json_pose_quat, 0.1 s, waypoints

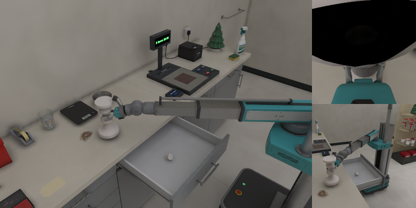R 901 674 296, 75 58 -30, 61 -79 0, 42. Camera -4 1283 1130, 53 -62 -58, -76 -65 0
{"arm": {"position": [0.901, 0.674, 0.296], "rotation": [0.192, -0.763, -0.260, -0.560], "gripper": 0.042}}

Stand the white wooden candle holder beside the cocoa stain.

{"arm": {"position": [0.899, 0.716, 0.296], "rotation": [0.203, -0.757, -0.275, -0.556], "gripper": 0.033}}
